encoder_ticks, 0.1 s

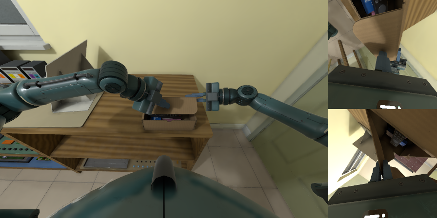R joints 54 59 -63 105 135 -37 62, 486 -108 954, 25 93 -26, -67 -3 -75, 7. L joints 84 40 -79 124 74 -57 142, 415 -8 978, 30 -62 -72, 71 -35 61, 0. Torso joints 332. Base. Head 0 45. Camera 110 0 1263, 71 0 -71, 0 -100 0
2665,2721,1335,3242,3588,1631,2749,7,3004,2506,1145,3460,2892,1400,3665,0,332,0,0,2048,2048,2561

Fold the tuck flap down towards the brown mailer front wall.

2647,2723,1342,3257,3586,1654,2731,0,2985,2482,1117,3446,2832,1412,3638,0,332,0,0,2048,2048,2561
